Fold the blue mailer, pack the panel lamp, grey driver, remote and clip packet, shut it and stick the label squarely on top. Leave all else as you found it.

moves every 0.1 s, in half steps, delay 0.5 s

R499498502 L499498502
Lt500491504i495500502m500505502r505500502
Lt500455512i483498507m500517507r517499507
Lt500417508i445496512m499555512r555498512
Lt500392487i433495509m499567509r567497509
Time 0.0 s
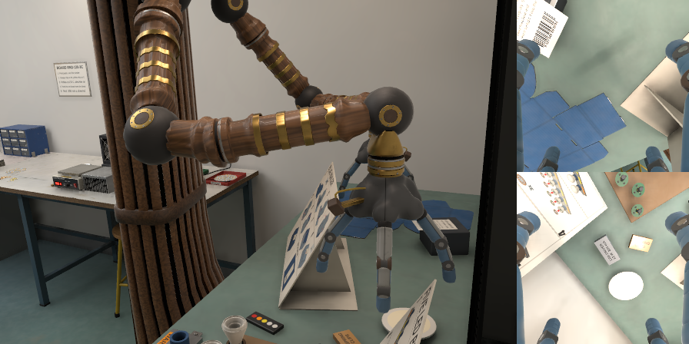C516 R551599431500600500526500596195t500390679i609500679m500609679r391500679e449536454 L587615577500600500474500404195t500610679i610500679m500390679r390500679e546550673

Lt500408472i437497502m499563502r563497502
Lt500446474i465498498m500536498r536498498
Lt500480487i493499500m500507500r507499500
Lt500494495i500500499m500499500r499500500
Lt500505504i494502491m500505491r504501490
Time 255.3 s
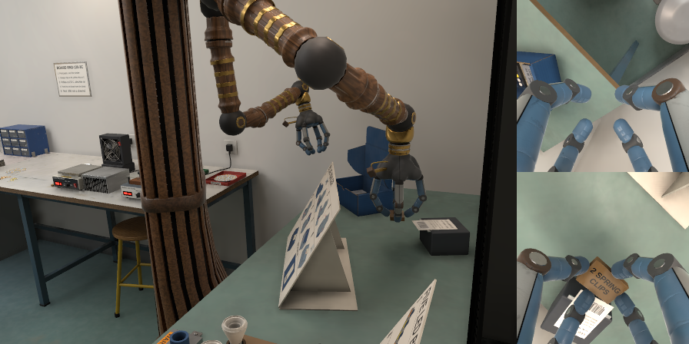C516 R597623560500600500524500597055t500463678i529500676m500537678r471500676e532510492 L560615741520593470416532544049t500535679i534500679m500466679r465500679e471571693

R494498602500510500500
R491498610500510500500
R488498607498512498500e540530559
R482498607498512498500e537530561
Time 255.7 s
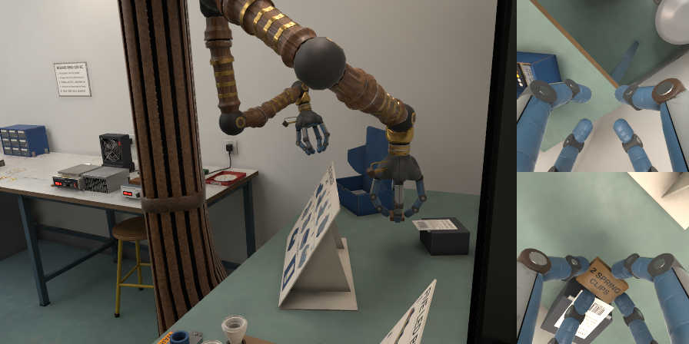C516 R597623560500600500524500597055t500463678i529500676m500537678r471500676e531510491 L560615740520593470416532544049t500535679i534500679m500466679r465500679e471571693

R480498607500512500500e533534565
R478498605502514500500e529536566
R476498602502514498500e527534568
R476498602500512498500
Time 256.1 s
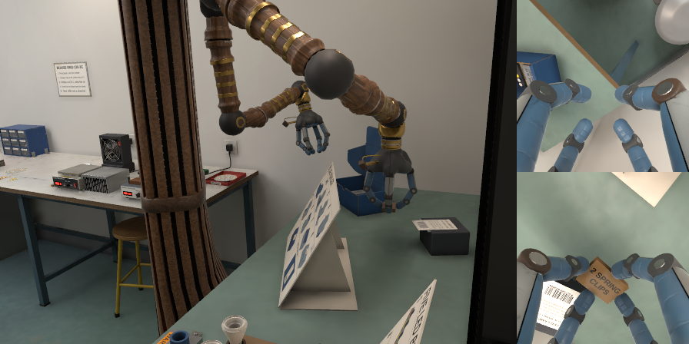C516 R597623581500600500532500595055t500463678i528500676m499537678r471500676e538516501 L560615741520593470416532544049t500535679i534500679m500466679r465500679e471571693

R478498605500510500500
R478500605500508500500
R478500605e526522582
R482498605502502498500e528514584
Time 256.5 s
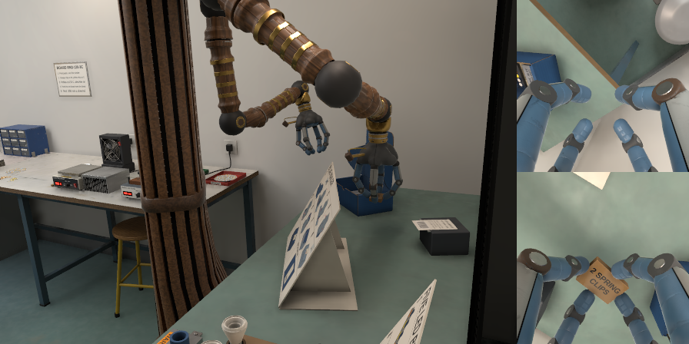C516 R593623605500600500542500591055t500463678i528500676m499537678r471500676e545523514 L560615741520593470416532544049t500535679i534500679m500466679r465500679e471570693

R486498603e527510588
R492498604e527508594
R498500604e524504598
R506502605e522500602
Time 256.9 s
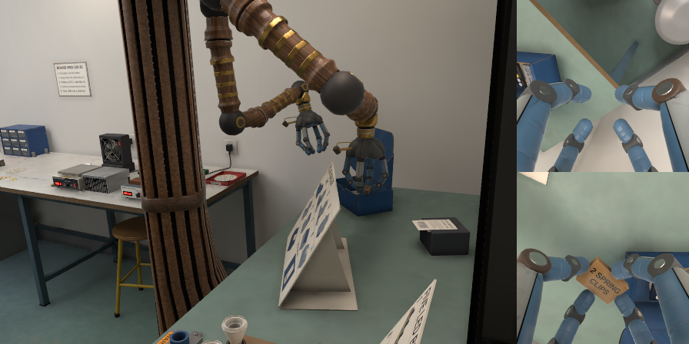C516 R588623627500600499548501588055t500463678i528500676m499537678r471500676e550530531 L560615741520593470416532544049t500535679i534500679m500466679r465500679e471570693

R514512601e520496604
R523524596e516492608
R524536574
R519548544502500498500
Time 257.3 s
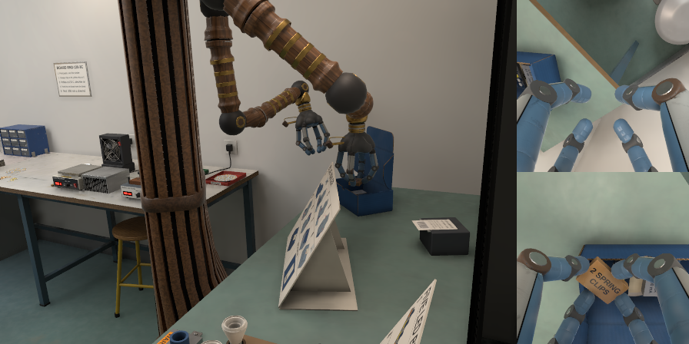C516 R586623651500600499549501587055t500463678i528500676m499537678r471500676e557532550 L560615741520593470416532544049t500535679i534500679m500466679r465500679e471570693

R513550517
R506542500
R502536494
R500534496
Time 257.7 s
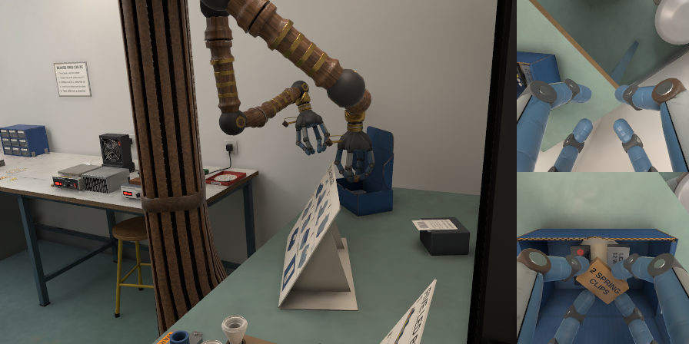C516 R590627673499600499548501587055t500463678i528500676m499537678r471500676e561531574 L560615741520593470416532544049t500535679i534500679m500466679r465500679e471570693

R500524498
R498510498
hold
hold
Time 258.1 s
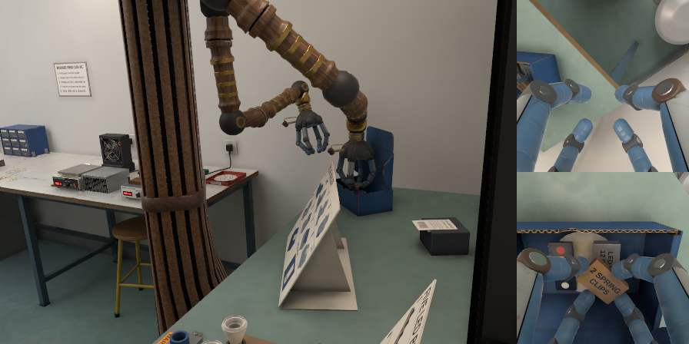C516 R592638677500600499549501587055t500463678i528500676m499537678r471500676e559533584 L560615741520593470416532544049t500535679i534500679m500466679r465500679e471570692

hold
hold
hold
R498498496
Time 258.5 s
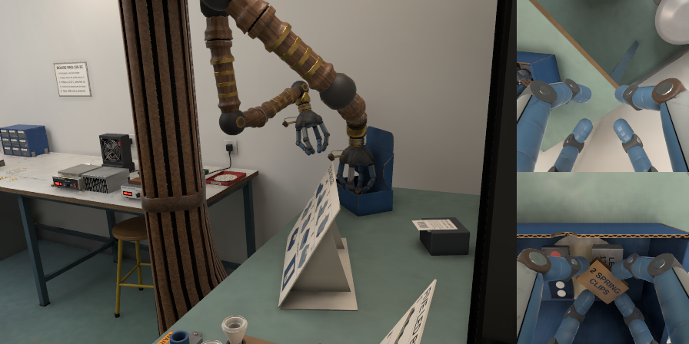C516 R592642677500600500549500587055t500463678i528500676m499537678r471500676e557535586 L560615741520593470416532544049t500535679i534500679m500466679r465500679e471570693

hold
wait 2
Rt500503499i499500499m500496499
Rt500501500i499500500m500499500
Rt500499500i501500500m500501500r499500500
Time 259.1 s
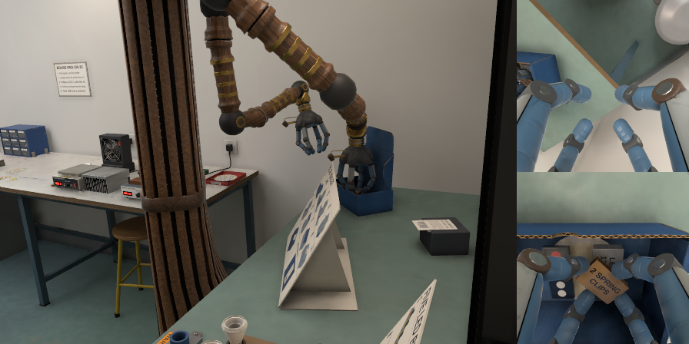C516 R592642677500600500549500587055t500463678i528500676m499537678r471500676e557535585 L560615741520593470416532544049t500535679i534500679m500466679r465500679e471570693

Rt500498500i502500500m500502500r498500500
Rt500498500i503500500m500502500r497500500
Rt500497499i503500500m500503499r496500500
Rt500496500i509500502m500505500r491500502
Rt500497500i510500502r491500502
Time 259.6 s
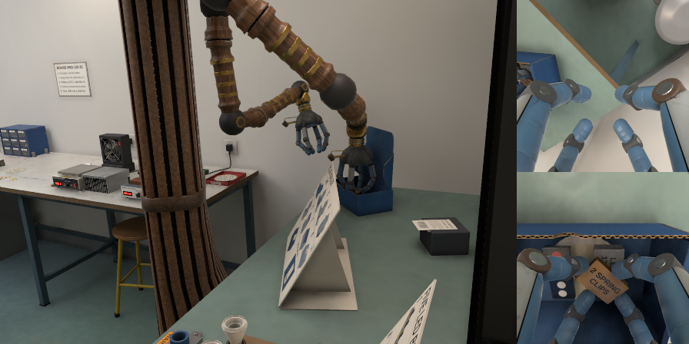C516 R592642677500600500549500587056t500462679i529500676m499538679r471500676e557535585 L560615741520593470416532544049t500535679i534500679m500466679r465500679e471570693

Ri509500502m501502500r492500502
Ri506500501m501500500r495500501
R498490498i504500501r496500501
R498476498
R498456496e517484489
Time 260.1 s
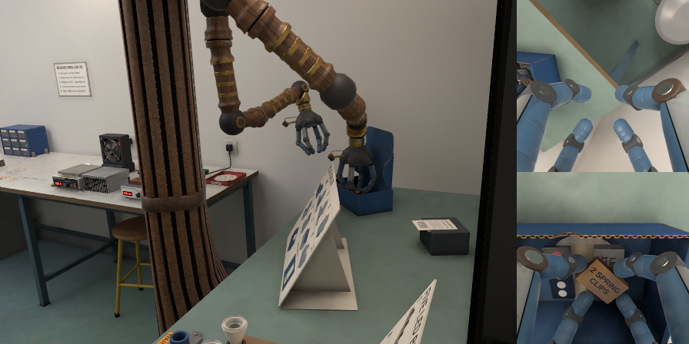C516 R592642677500600500549500587064t500458678i533500676m499541678r466500676e557535585 L560615741520593470416532544049t500535679i534500679m500466679r465500679e471570693

R496436496e521478482
R496440496e517482485
R496470498
hold
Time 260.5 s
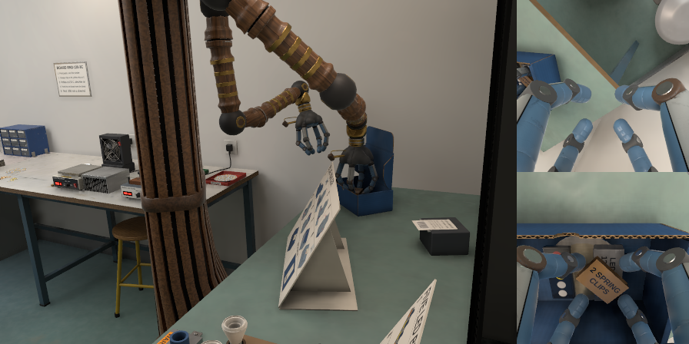C516 R592642677500600500549500587067t500457679i542500678m500543678r458500678e558535585 L560615741520593470416532544049t500535679i534500679m500466679r465500679e471570693

hold
hold
hold
hold
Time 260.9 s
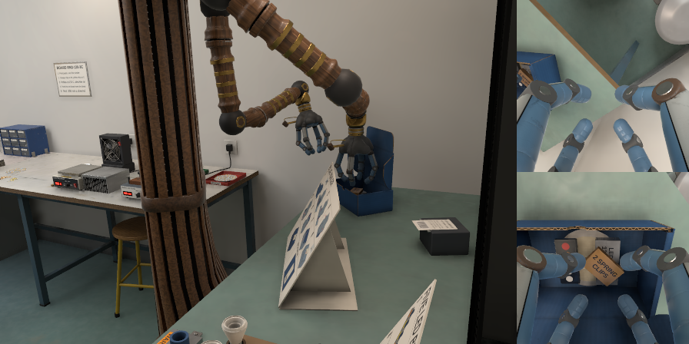C516 R592631676501600500549500587067t500457679i543500678m500543678r457500678e561531580 L560615741520593470416532544049t500535679i534500679m500466679r465500679e471570693

hold
Le495502518
hold
hold
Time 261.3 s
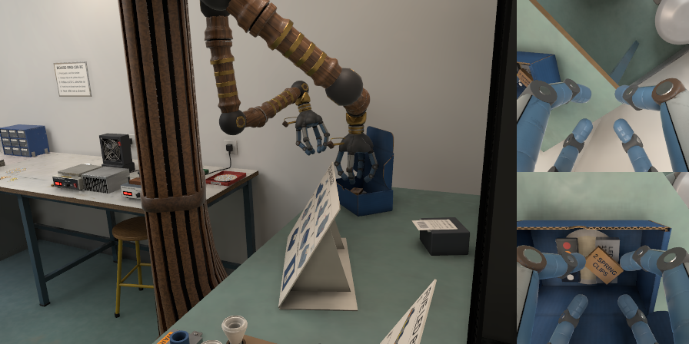C516 R592630676500600500549500587067t500457679i543500678m500543678r457500678e561531581 L560615741520593470416532544049t500535679i534500679m500466679r465500679e471570693

hold
Le495500514
hold
hold
hold
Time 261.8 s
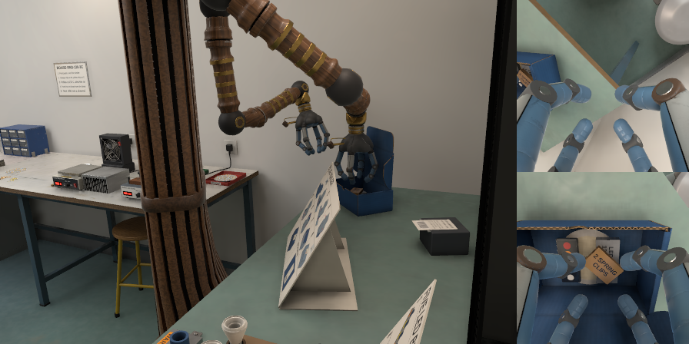C516 R592630676500600500549500587067t500457679i543500678m500543678r457500678e561531580 L560615741520593470416532545049t500535679i534500679m500466679r465500679e470571694

hold
hold
Le497500514
hold
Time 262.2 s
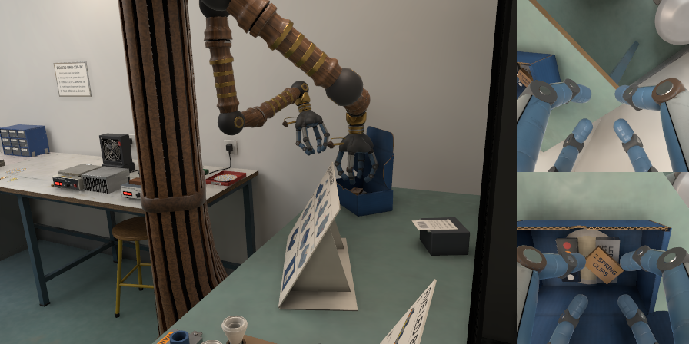C516 R592630676500600500549500587067t500457679i543500678m500543678r457500678e561531580 L560615741520593470416532544049t500535679i534500679m500466679r465500679e469571695

hold
hold
hold
hold
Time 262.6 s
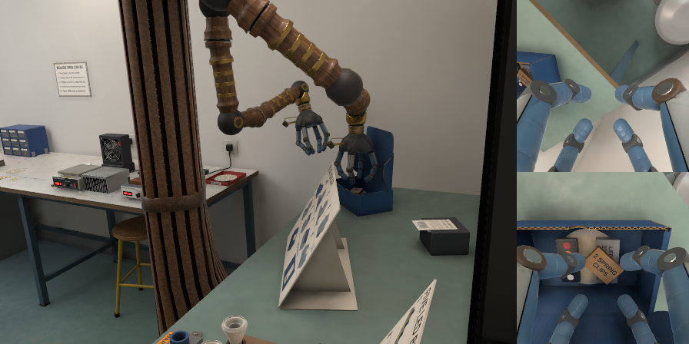C516 R592630676500600500549500587067t500457679i543500678m500543678r457500678e561531580 L560615741520593470416532544049t500535679i534500679m500466679r465500679e469571695

hold
Le497500514
hold
hold
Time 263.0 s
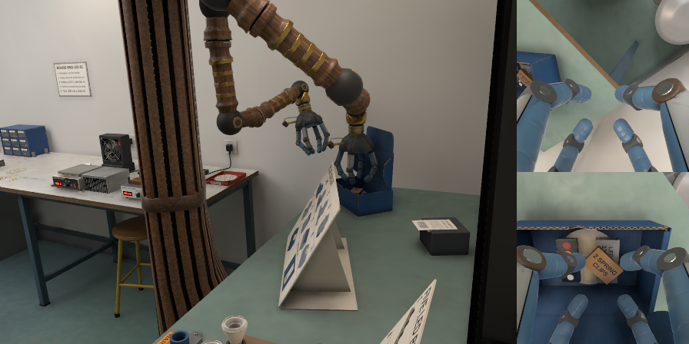C516 R592630676500600500549500587067t500457679i543500678m500543678r457500678e561531580 L560615741520593470416532544049t500535679i534500679m500466679r465500679e468571696

hold
hold
hold
hold
hold
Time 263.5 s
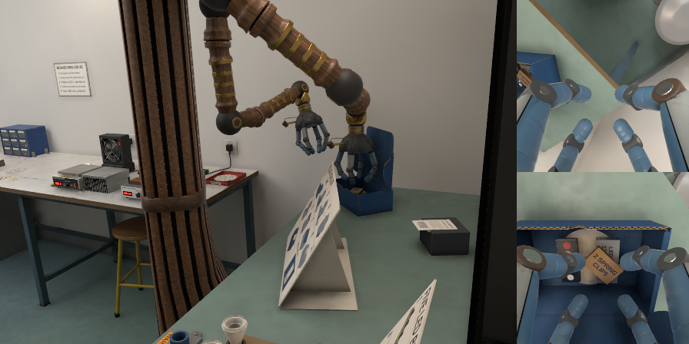C516 R592630676500600500549500587067t500457679i543500678m500543678r457500678e561531580 L560615741520593470416532544049t500535679i534500679m500466679r465500679e467571697

Le499498512
hold
hold
hold
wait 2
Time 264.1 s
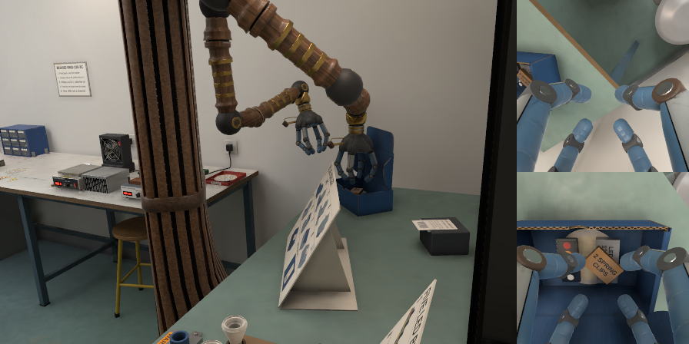C516 R592630676500600500549500587067t500457679i543500678m500543678r457500678e561531580 L560615741520593470416532544049t500535679i534500679m500466679r465500679e467571697

Le501500510
hold
hold
hold
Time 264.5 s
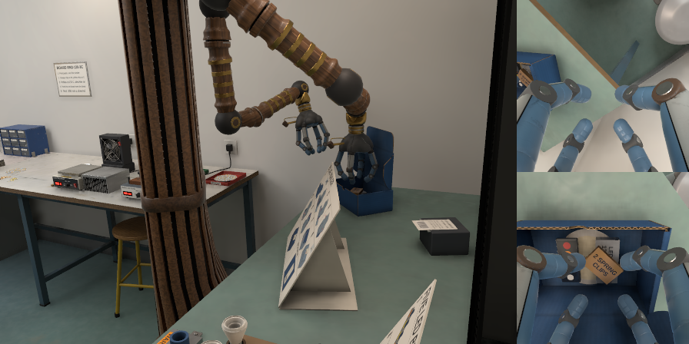C516 R592630676500600500549500587067t500457679i543500678m500543678r457500678e561531580 L560615741520593470416532545049t500535679i534500679m500466679r465500679e466571698

hold
Le501500508
hold
hold
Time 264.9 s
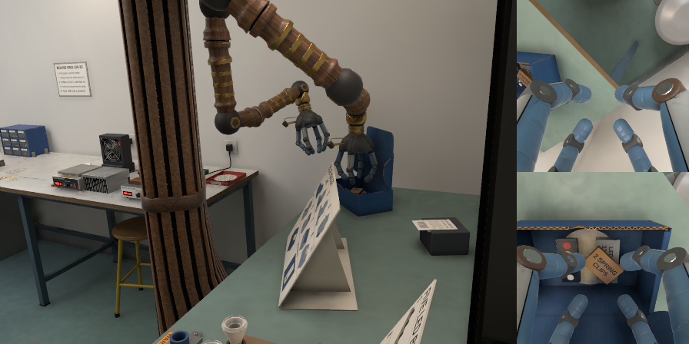C516 R592630676500600500549500587067t500457679i543500678m500543678r457500678e561531580 L560615741520593470416532544049t500535679i534500679m500466679r465500679e466571699

Le501498508
hold
hold
Le502500506
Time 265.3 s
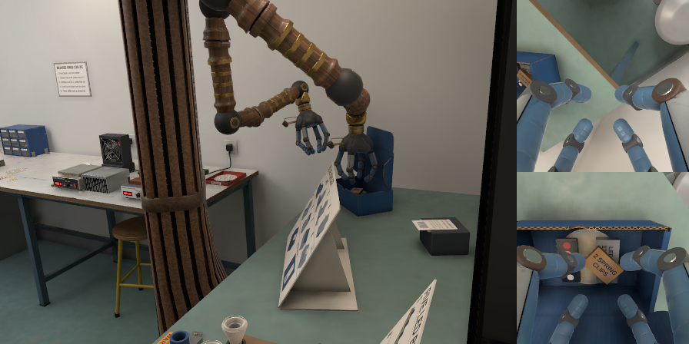C516 R592630676500600500549500587067t500457679i543500678m500543678r457500678e561531580 L560615741520593470416532544049t500535679i534500679m500466679r465500679e465571699

hold
Le503500508
Le501500508
hold
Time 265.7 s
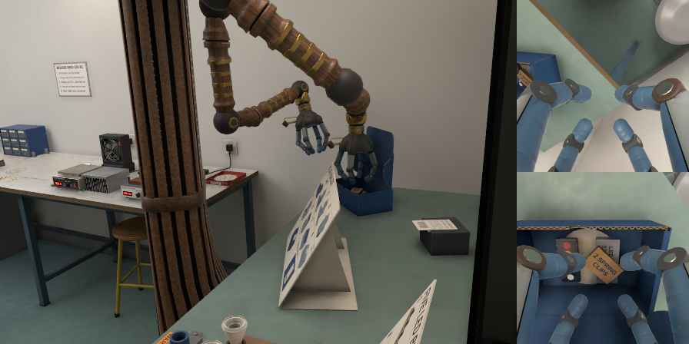C516 R592630676500600500549500587067t500457679i543500678m500543678r457500678e561531580 L560615741520593470416532544049t500535679i534500679m500466679r465500679e464570701

Le501498508
hold
Le501498508
R495488490t500505500i495500500m500495500r505500500 L502484480504500498500
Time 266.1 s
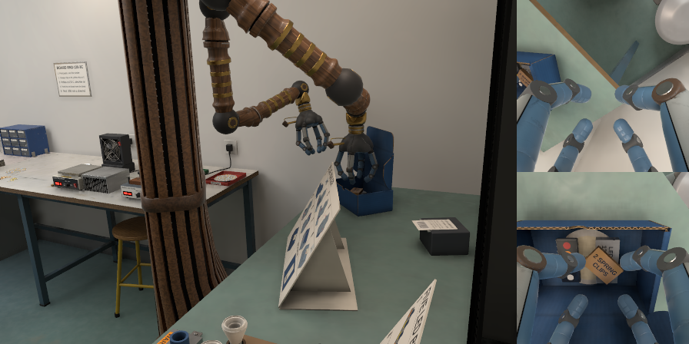C516 R592630676500600500549500587067t500457679i543500678m500543678r457500678e561531580 L560615741520593470416532544049t500535679i534500679m500466679r465500679e464571702

R490466475t500511500i490500500m500490500r510500500 L512458449508500495500e458496529
R487462455502500500500t500511500i489500500m500489500r511500500 L516440425513498491500
R489480439508500503500t500512500i488500500m500489500r511500500 L516434417513498489500
R489496431514500505500t500511500i488500500m500488500r512500500 L518434417513498489500
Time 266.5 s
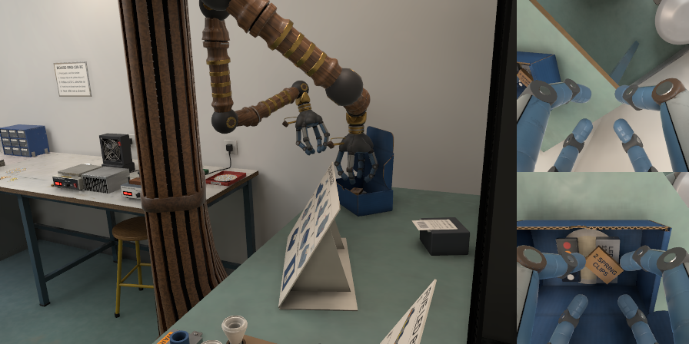C516 R592630676500600500549500587067t500457679i543500678m500543678r457500678e561531580 L560615741520593470416532545049t500535679i534500679m500466679r465500679e462570704

R493500431519500508500t500512500i488500500m500488500r512500500e471518407 L522436417513500491500
R497502436521500508500t500512500i488500500m500488500r512500500e467516409 L522440417513498493500
R499502440521500508500t500502499i497500499m500497499r503500499e462516417 L524442418511498493500
R498502446521500508500t500505497i492500496m500492496r508500496 L524442418511498493500
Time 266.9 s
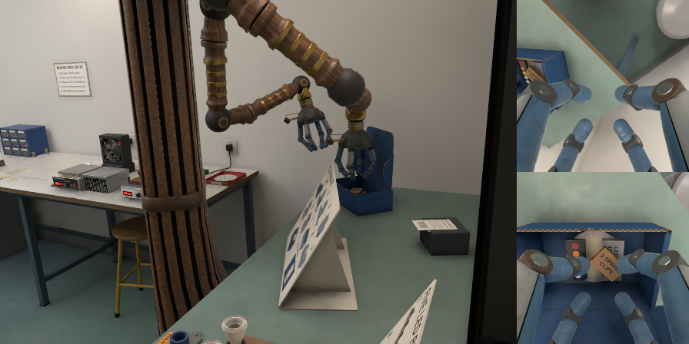C516 R591625673500600500548500587054t500464679i537500679m500537679r463500679e561531573 L562609735522594474417532546049t500535679i534500679m500466679r465500679e454569709

R498502448521500508500t500502500i496500500m500496500r504500500 L522444417512498495500
R500502450522500506500t500503500i497500499m500497499r503500499 L527448416512496499500
R500504450522500506500t500503499i495500498m500495498r505500498 L533452416512496501500
R499502462518500505500t500500501i499500501m500500501r500500501 L533462434510498503500
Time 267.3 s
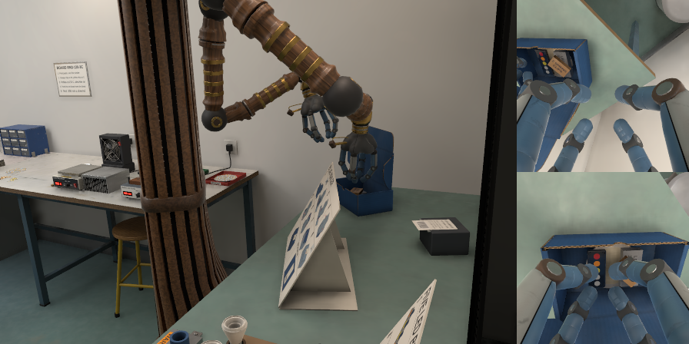C516 R589624659497599512549491587026t500478679i524500679m500524679r476500679e554536552 L567595717529595485419533548049t500535679i534500679m500466679r465500679e452569710

R500502476512500505500t500500501i500500501m500500501r500500501 L525478466506498502500
R499500488506500502500t500502499i497500499m500497499r503500499 L519490489504500502500
R498500494504500502500t500500501i500500501m500500501r500500501 L516494497502500502500
R496500496t500502499i498500499m500498499r502500499 L516494497
